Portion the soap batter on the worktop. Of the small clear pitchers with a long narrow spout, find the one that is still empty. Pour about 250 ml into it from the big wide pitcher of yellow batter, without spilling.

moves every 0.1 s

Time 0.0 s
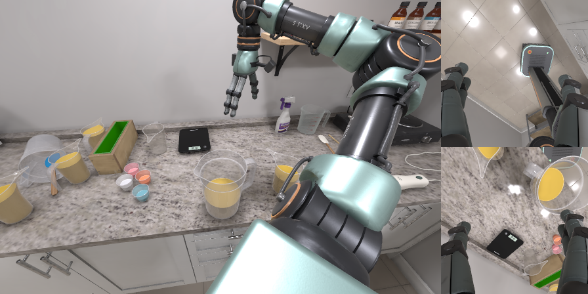C539 R517558379500600500440500420126t500425646i512574647m488574647e579522334 L399558203500600500560500580126t500575645i512426647m488426647e446492140

R501499499 L501499499
Rt500498499i500503499m500503499
Rt500490494i500510495m500510495
Rt500481487i500520488m500520488
Rt500476482i500524484m500524484 L500500498
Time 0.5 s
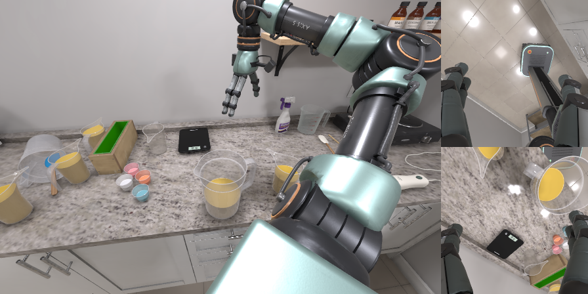C539 R517558379500600500440500420126t500412637i512587640m488587640e579522334 L399558204500600500560500580126t500575645i512426647m488426647e447491140

Rt500482485i500519486m500519486
hold
Ri500505496m500505496
Rt500499499
hold
R501497498 L501498498
R500493498e500495500 L501494498e500495499
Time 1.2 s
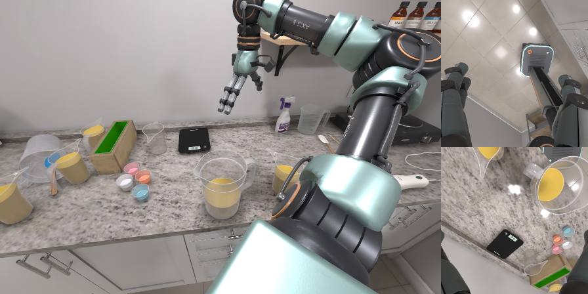C539 R517558379500600500440500420126t500398626i512602629m488602629e579522334 L399558203500600500560500580126t500575645i512426647m488426647e446492140

R500488498e500490500 L501488499e500489500
R501483499e500484501 L501483499e500483500
R501478499e500479500 L501479499e500480500
R501473499e499474498 L500474498e502477501
R501472498e499472497 L500472498e503476502
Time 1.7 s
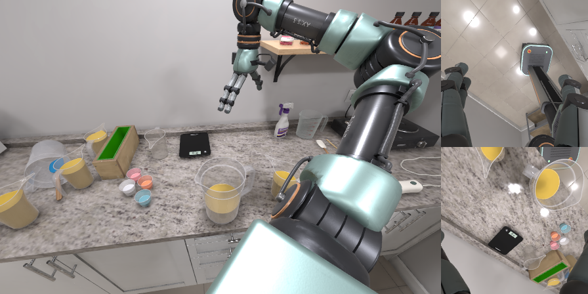C539 R517557379500600500439500420126t500398626i512602629m488602629e579522334 L399557203500600500560500580126t500575645i512426647m488426647e447492140

R501475498e499476498 L501475498e502478501
R500477498e500478500 L501478499e500479500
R500478499e500478500 L501478499e499478500
R500477499e500478500 L501478499e500478500
R501476499e500478500 L501477499e500478500
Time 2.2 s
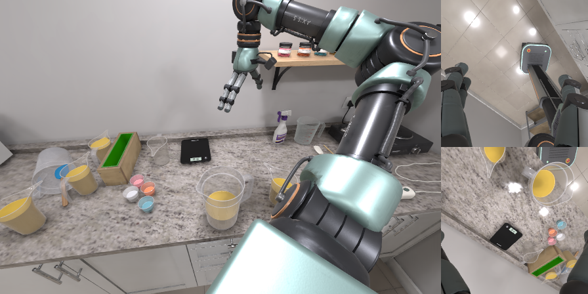C539 R517556379500600500440500420126t500398626i512602629m488602629e579521333 L399556203500600500560500580126t500575645i512426647m488426647e448492141

R501478498e501480501 L501478499e499479499
R501477498e501479501 L500478498e499478499
R501477498e500478500 L500477498e499478500
R500476498e500477499 L501477498e501478500
R500476498e500477499 L501477499e501478500
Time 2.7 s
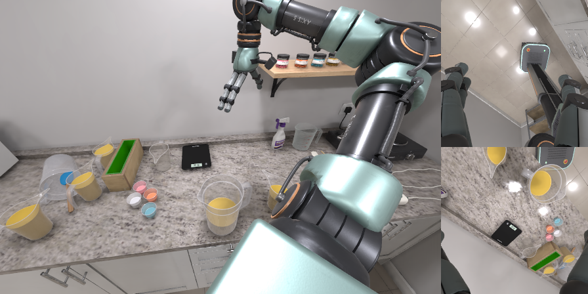C539 R517556379500600500440500420126t500398626i512602629m488602629e579521333 L399556203500600500560500580126t500575645i512426647m488426647e448492141

R501477499e500478500 L501478499e500478500
R501478499e500479501 L501478499e499478500
R501478499e500479501 L501478498e499478499
R501476498e500477500 L501476498e500477500
R501476498e500478500 L500477498e500478500
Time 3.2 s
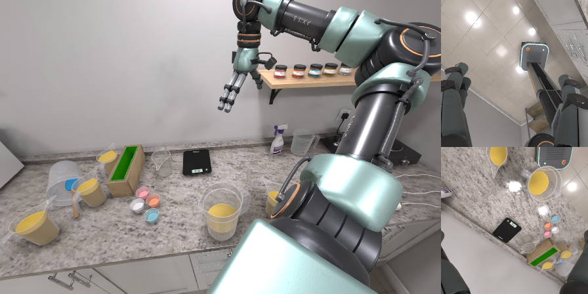C539 R517556379500600500440500420126t500398626i512602629m488602629e579521333 L399556203500600500560500580126t500575645i512426647m488426647e447492140

R501477498e500479500 L500478498e500479500
R500479498e500480501 L501480498e499480499
R500482498e502485503 L501483499e497480498
R501488499e502491504 L501488499e496485498
R501493499e501496502 Le498492498
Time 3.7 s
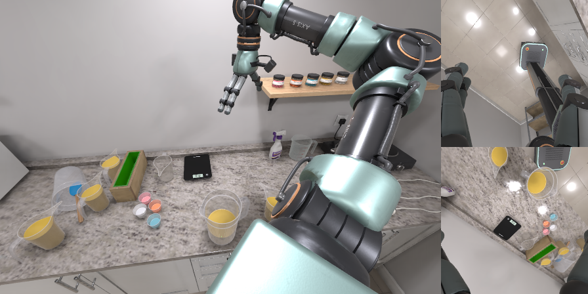C539 R517558379500600500440500420126t500398626i512602629m488602629e579522334 L399558204500600500560500580126t500575645i512426647m488426647e446492140

hold
hold
hold
hold
R497500496499499501500 L501498498
R491502492497498503500
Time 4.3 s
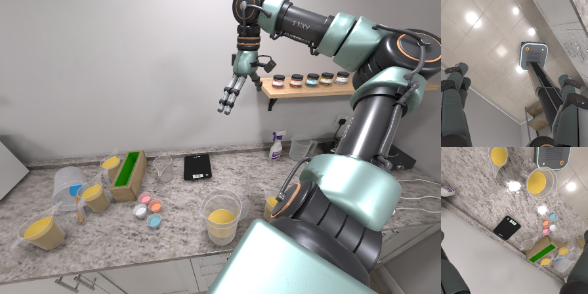C539 R517558378500600499440499420126t500398626i512602629m488602629e579522334 L399558203500600500560500580126t500575645i512426647m488426647e446491140

R483506486494496505500
R474510480491494507500
R468512475488494509500
R465513472486494511500
R464513469485495512500
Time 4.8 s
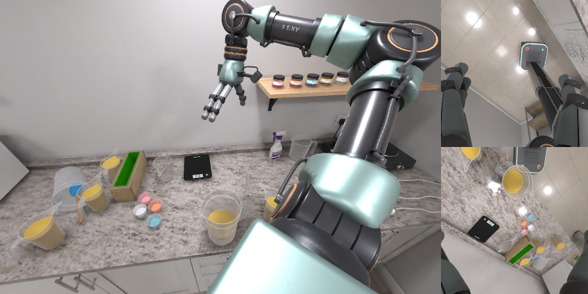C539 R503564368488597481449477417126t500398626i512602629m488602629e575519335 L399558203500600500560500580126t500575645i512426647m488426647e447491140

R465513468485496511500
R466513468484497511500
R468512469483498511500
R470511470482500510500
R471511470482501510500
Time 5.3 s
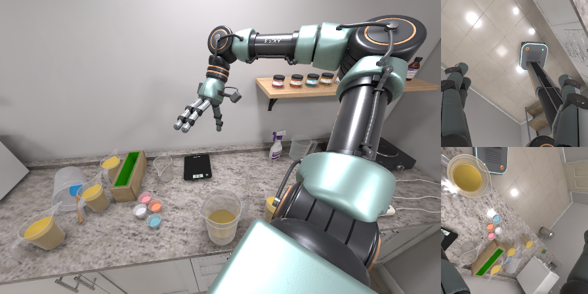C539 R485570352472584453459446426126t500398626i512602629m488602629e570517338 L399558203500600500560500580126t500575645i512426647m488426647e447491140

R473511472483502509500
R475512473483503509500
R477512475483504508500
R479512476482505507500
R481512478482506506500
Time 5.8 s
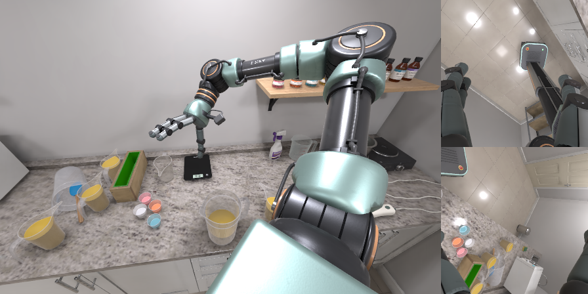C539 R473576339460564434465423447126t500398626i512602629m488602629e565520343 L399558203500600500560500580126t500575645i512426647m488426647e447491140

R483512480483507506500
R485513482483508505500
R487514483483508504500
R490515485483509503500
R491516486483509503500
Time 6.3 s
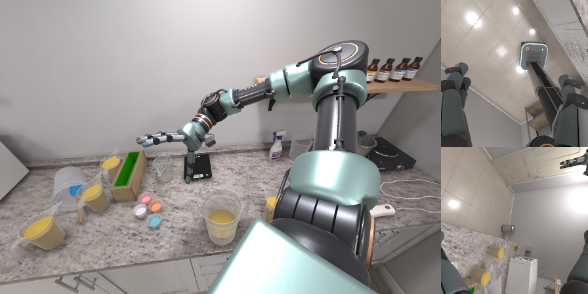C539 R464583329445535424467408481126t500398626i512602629m488602629e563529348 L399558203500600500560500580126t500575645i512426647m488426647e447491140

R494517487483510503500
R496518488483510502500
R499518489483510501500
R501519490484510501500
R503519490484510502500
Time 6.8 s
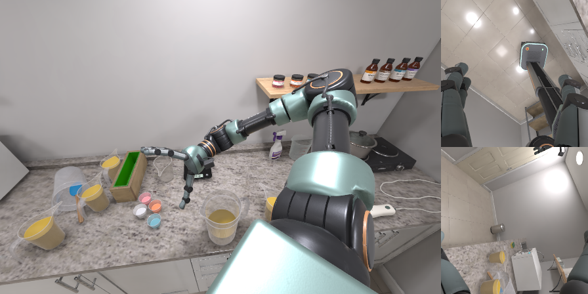C539 R461591324433512427469406513126t500398626i512602629m488602629e566543350 L399558203500600500560500580126t500575645i512426647m488426647e447491140

R505518491485511501500
R507518491485511501500e523540492
R510517492485511502500e522537489
R512518493485512503500e512521493
R513516494486513503500e505511497
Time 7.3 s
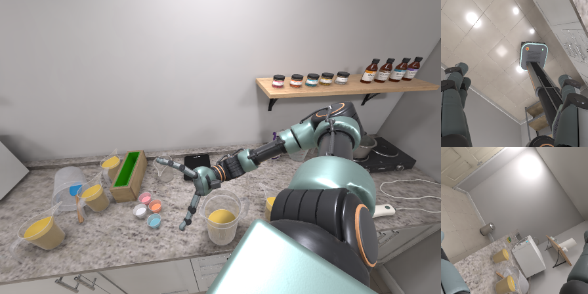C539 R464601321418489443479414547126t500398626i512602629m488602629e575560347 L399558203500600500560500580126t500575645i512426647m488426647e446491140

R514516495486514503500e508511494
R517514497487514503500
R520513498488514504500e526527477
R522511499489515504500e534535465
R522511500491515505500e535536458 L502499498
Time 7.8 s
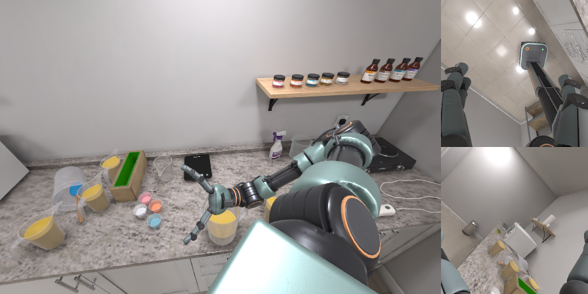C539 R473609320408473471499427568126t500398626i512602629m488602629e586571337 L399558203500600500560500580126t500575645i512426647m488426647e447491140

R523511501491516505500e531533455
R523511503492517505500
R523511504493517505500
R523512505494517505500
R525514505494518504500
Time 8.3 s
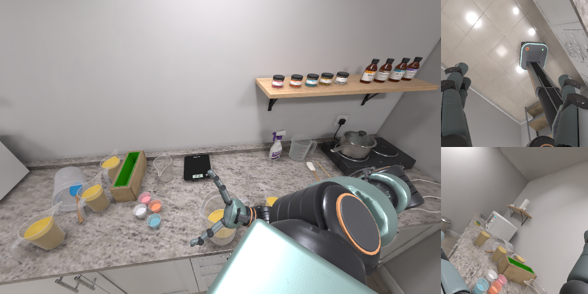C539 R485615324407463503527438574126t500398626i512602629m488602629e600586313 L399558203500600500560500580126t500575645i512426647m488426647e446491140

R526515505494518504500
R526516504494517504500
R525518504494517504500
R525521504494518503500
R525525503493518503500
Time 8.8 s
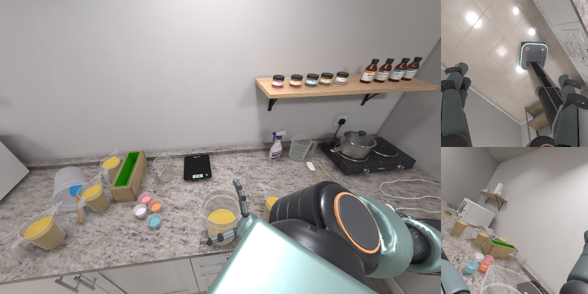C539 R497623327415459533551448568126t500398626i512602629m488602629e603596286 L399558204500600500560500580126t500575645i512426647m488426647e446491140

R524527502492518503500
R521530501491517503500
R518534500490515504500
R516538498488514505500
R513539497487513505500
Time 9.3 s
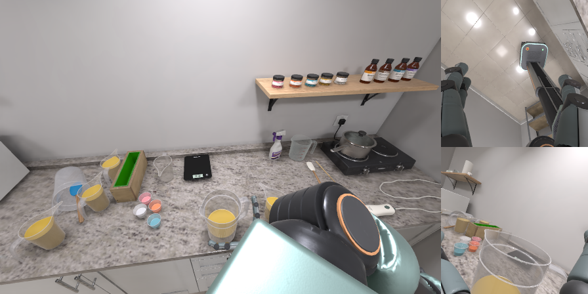C539 R509641328434463565575463555126t500398626i512602629m488602629e594605261 L399558204500600500560500580126t500575645i512426647m488426647e446491141

R509541496485512505500
R505542496485511506500
R502543494484510507500
R499542494484509507500
R497538494485507507500
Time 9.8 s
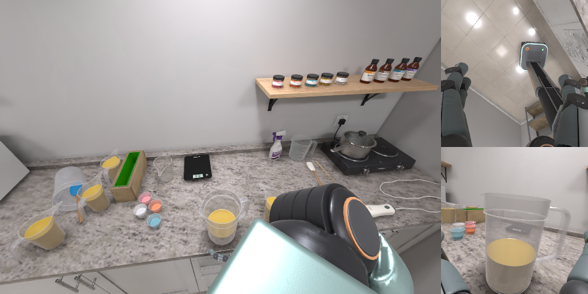C539 R512663326452477584588486546126t500398626i512602629m488602629e579614247 L399558204500600500560500580126t500575645i512426647m488426647e446491141

R497533495487505506500
R497523496491503505500
R498514498494502503500
R499507499
hold
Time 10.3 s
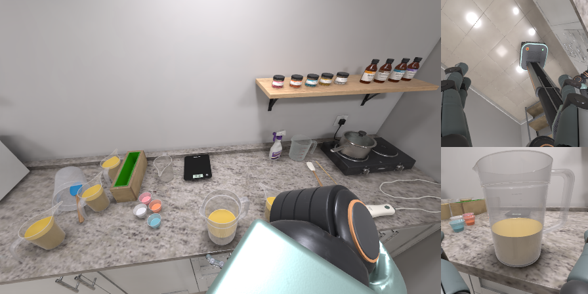C539 R511674324458486590591500542126t500398626i512602629m488602629e572618244 L399558204500600500560500580126t500575645i512426647m488426647e446491141

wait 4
R501499501
hold
hold
R501500501
hold
Rt500504504i500495503m500495503
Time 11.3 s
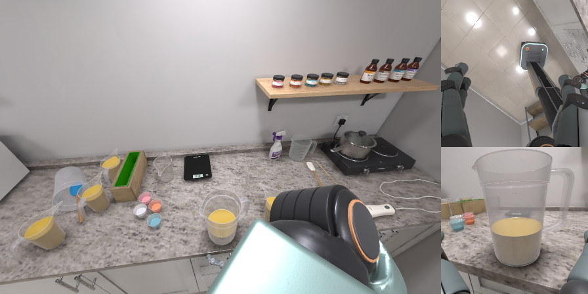C539 R511674325458486590591500542126t500398626i512602629m488602629e573618244 L399558204500600500560500580126t500575645i512426647m488426647e446491141

R499500504t500505505i500494504m500494504
R497501509i500494503m500494503
R494501517t500501501i500499501m500499501
R491501524500501501500t500504502i500496502m500496502
R489498529t500501501i500499500m500499500
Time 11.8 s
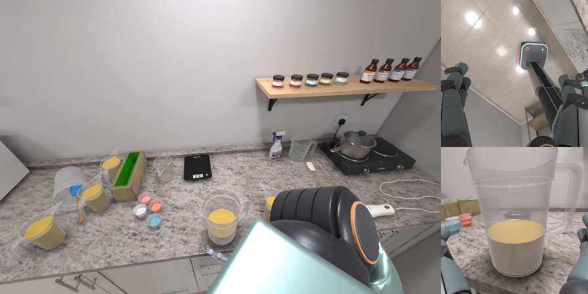C539 R508675332459486590591500542126t500404631i512594634m488594634e572620249 L399558204500600500560500580126t500575645i512426647m488426647e446491141

R488496531t500504503i500497502m500497502
R489496526t500502502i500497502m500497502
R492497520t500505504i500495504m500495504
R494497515499500500500
R496498510t500504503i500495503m500495503
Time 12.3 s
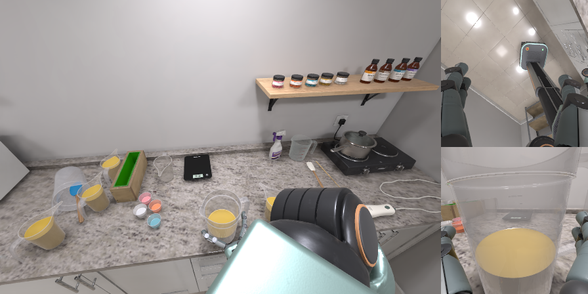C539 R503673343459486590591500542126t500409635i512589637m488589637e571624256 L399558204500600500560500580126t500575645i512426647m488426647e446491140

R499499505t500504503
R500499502t500503502i500496502m500496502
Ri500499501m500499501
Rt500502501i500499501m500499501
Rt500509504i500494503m500494503
Rt500503502i500496503m500496503
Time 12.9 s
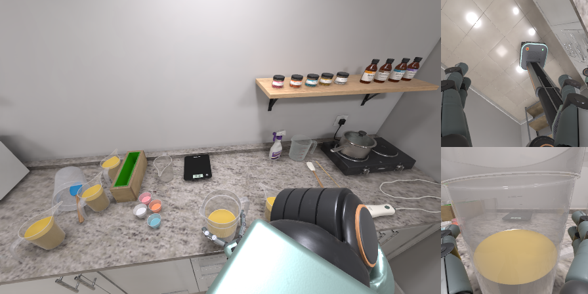C539 R503673344459486590591501542126t500415638i512584640m488584640e571624257 L399558204500600500560500580126t500575645i512426647m488426647e446491140

hold
Rt500498500i500498502m500498502
Rt500501502i500496503m500496503
Rt500503502i500495503m500495503
Rt500505503i500494503m500494503
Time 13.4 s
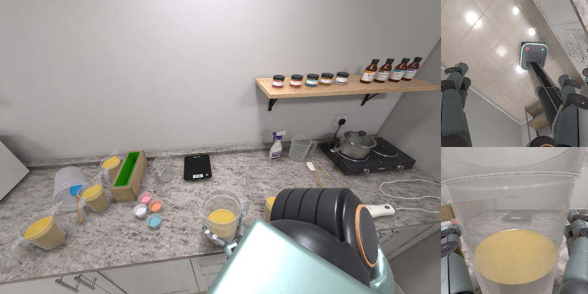C539 R503673344459486590591501542126t500417641i512579644m488579644e571624257 L399558204500600500560500580126t500575645i512426647m488426647e446491140

Rt500506503i500494502m500494502
Ri500495502m500495502
Rt500503502
Rt500503502m500493501
Rt500505502m500499501
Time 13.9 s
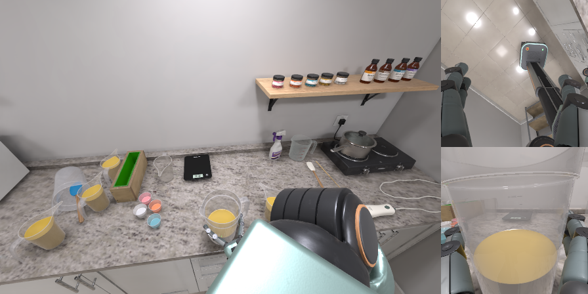C539 R503673344459486590591501541126t500422644i512574646m488573646e571624257 L399558204500600500560500580126t500575645i512426647m488426647e446491140

Rt500508503i500493502m500494502
Rt500517505i500485504m500486504
Rt500525507i500477506m500477506
hold
Rt500526507i500476505m500476505
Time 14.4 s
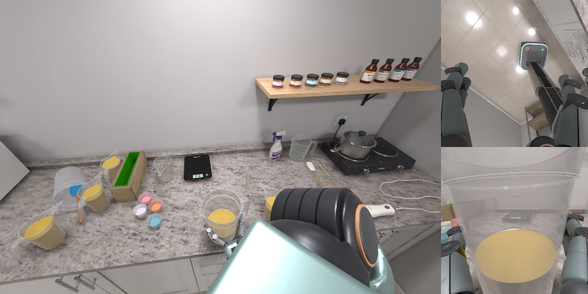C539 R503673344459486590591501541126t500425645i512572647m488572647e571624257 L399558204500600500560500580126t500575645i512426647m488426647e446491141

hold
Rm500477504
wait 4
R499500500
hold
hold
hold
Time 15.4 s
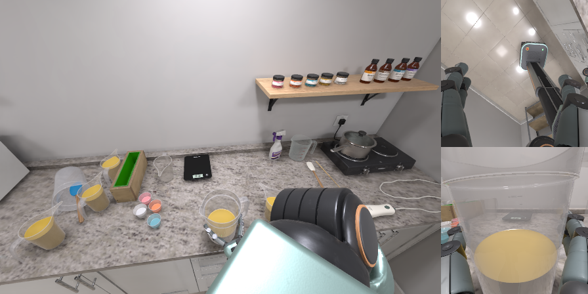C539 R503673344459486590591501541126t500425645i512572647m488572646e571625257 L399558204500600500560500580126t500575645i512426647m488426647e446491140

R500496500
R500491500
R498484504
R497478507
R497480507
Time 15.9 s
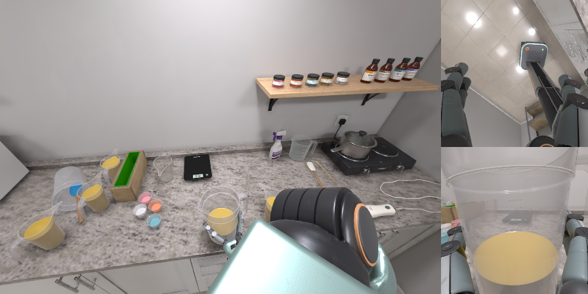C539 R502668345459487590591501542126t500425645i512572647m488572646e573623256 L399558203500600500560500580126t500575645i512426647m488426647e447491140

R498484505
hold
R500494501t500525506m500476505
hold
hold
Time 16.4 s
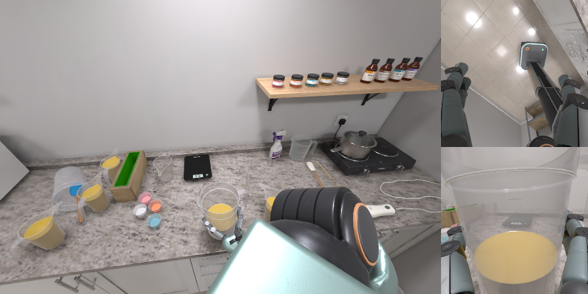C539 R501665347459487590591501542126t500425645i512572647m488572646e575622257 L399558203500600500560500580126t500575645i512426647m488426647e446491140

R500497499501500500500
hold
hold
R500496501
R498493504
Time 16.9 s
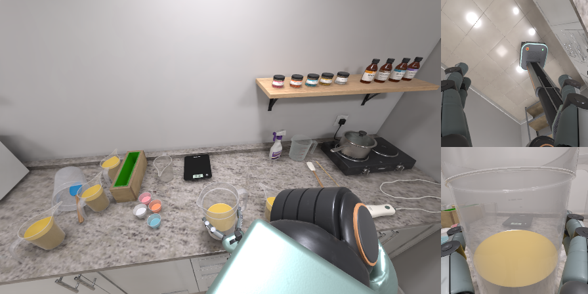C539 R501665347459487590591500542126t500425645i512572647m488572646e575622257 L399558203500600500560500580126t500575645i512426647m488426647e446491140

R496490508501500500500
R494488513501501499500
R492486517502502498500
R490486522503502496500
R487486526503503495500m500475505
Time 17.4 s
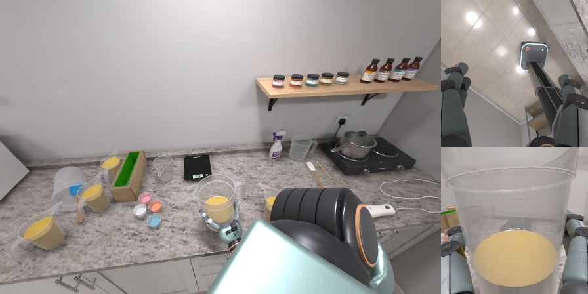C539 R498661353460486591592498540126t500425645i512572647m488572646e574624262 L399558203500600500560500580126t500575645i512426647m488426647e446491140

R484487532503504493500
R481488536504504491500
R480490539505504488500
R478490542505505487500
R477492543504505487500
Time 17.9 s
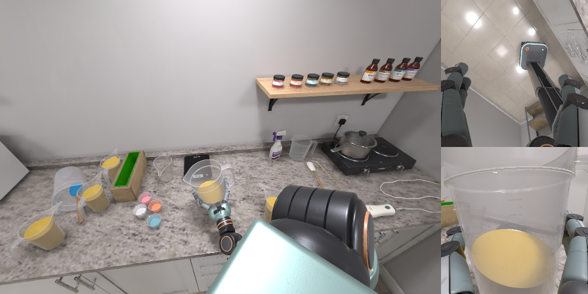C539 R488656374465487593592478532126t500424645i512571647m488571646e566630276 L399558203500600500560500580126t500575645i512426647m488426647e447491140

R476493543504505486500
R476495543504505485500
R476495542504506485500
R477496541504506485500
R476497542504505484500
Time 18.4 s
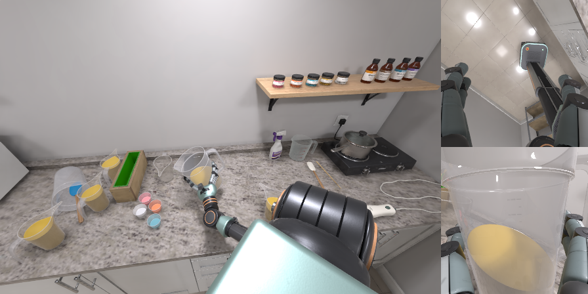C539 R477655394470488595587456522126t500424644i512570647m488571647e550635292 L399558203500600500560500580126t500575645i512426647m488426647e447491139

R476498541503505484500t500526507i500480504m500477505
R475498541503505484500
R475498538502505485500
R476499534502504486500
R478499529501503487500
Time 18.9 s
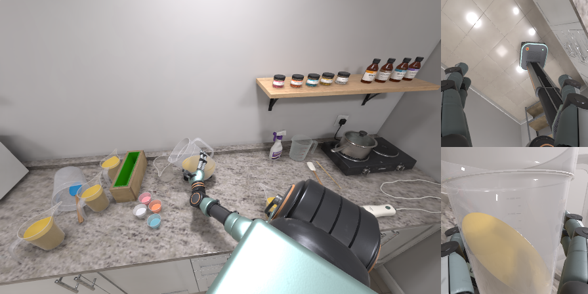C539 R463656417476491597573432512126t500423644i512570647m488569647e529632307 L399558203500600500560500580126t500575645i512426647m488426647e447492139

R481500524501503489500
R483499518501502492500
R484499511501501494500i500482504m500479504
R487497506501501495500
R494495501501501495500
